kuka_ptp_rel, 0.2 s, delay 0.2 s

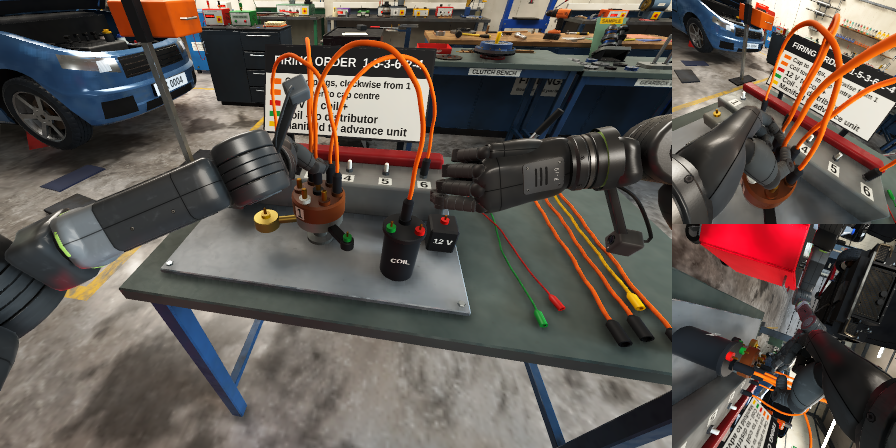R joints 69 53 -27 109 113 -66 -99, 515 -154 227, 75 50 -43, -55 83 0, 9, tips 18 30 107, 18 64 108, 6 43 74, -10 40 66, -21 40 60. L joints 94 29 -71 103 31 -75 129, 651 30 193, 53 -63 -56, -78 -62 -5, 0, tips 18 -36 106, 19 -54 108, 6 -45 62, -10 -44 56, -23 -42 51. Torso joints 175. Base. Head 0 30. Camera 173 -1 445, 76 0 -64, 0 -100 0

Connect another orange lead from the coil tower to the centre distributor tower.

R: PTP_REL {A1 -0.05, A2 -0.03, A3 -0.04, A4 -0.07, A5 -0.01, A6 0.01, A7 -0.08}
R: GRIP(8.2)
L: PTP_REL {A1 -0.50, A2 0.41, A3 -1.66, A4 0.23, A5 -1.08, A6 1.11, A7 1.46}
L: GRIP(0.6)
